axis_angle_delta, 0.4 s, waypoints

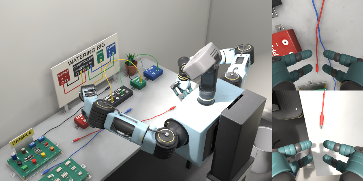R 374 -306 67, 0 0 -100, 99 -12 0, 21, tips 19 -19 110, 19 19 109, -19 19 110, -19 -19 109. L 587 173 67, 0 0 -100, -96 27 0, 21, tips 19 19 109, 19 -18 109, -19 -19 109, -19 18 109. Base. Camera -459 935 1340, 53 -56 -64, -73 -68 -2

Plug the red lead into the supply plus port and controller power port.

right position: 0.0 0.1 0.1; rotation: 0.81 -0.58 -0.03 0.1; gripper: 2.1; thumb: 0.0 0.0 0.0; index: 0.0 0.0 0.0; middle: 0.0 0.0 0.0; ring: 0.0 0.0 0.0
left position: 0.0 0.1 0.0; rotation: -0.83 -0.36 -0.41 0.1; gripper: 2.0; thumb: 0.0 0.0 0.0; index: 0.0 0.0 0.0; middle: 0.0 0.0 0.0; ring: 0.0 0.0 0.0
base: 2.1 7.4 0.1
